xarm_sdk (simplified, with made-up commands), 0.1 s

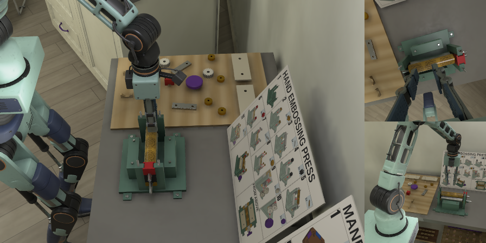R 479 -213 189, 0 0 -100, 0 -100 0, 34. Base. Camera 575 -966 1046, -1 65 -76, 100 -2 -3
arm.set_servo_cartesian([479.4, -212.5, 188.9, 180.0, 0.2, -0.1])
arm.set_gripper_position(212)
base.move(0.0, 0.0, 0.0)

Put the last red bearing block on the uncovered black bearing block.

arm.set_servo_cartesian([484.6, -161.3, 184.4, 180.2, 0.3, -0.1])
base.move(0.0, 0.2, 0.0)
